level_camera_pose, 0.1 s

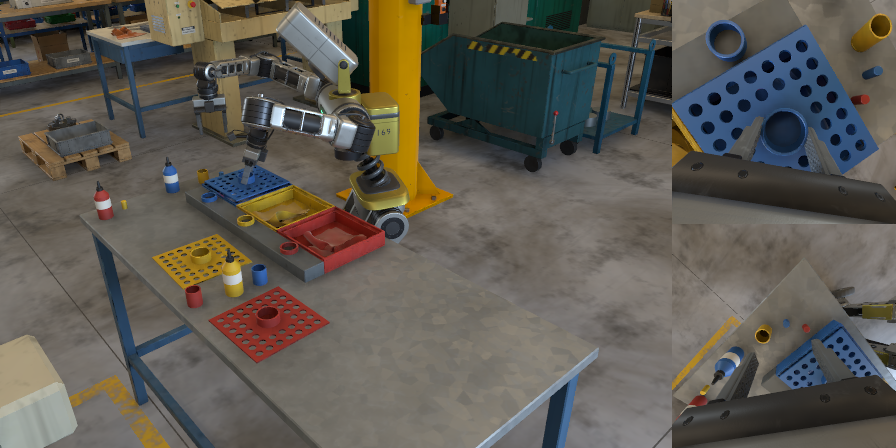R -463 714 2066, 1 100 0, 99 -1 16, 75. L -336 829 1904, -34 94 3, 9 0 100, 56. Base. Camera 904, -2 47 88, 100 4 0
R384678766501600500599499516075 L416707726466594503509500600056 B500500500

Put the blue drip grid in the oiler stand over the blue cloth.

R384678767 L416708726466594503509500600048
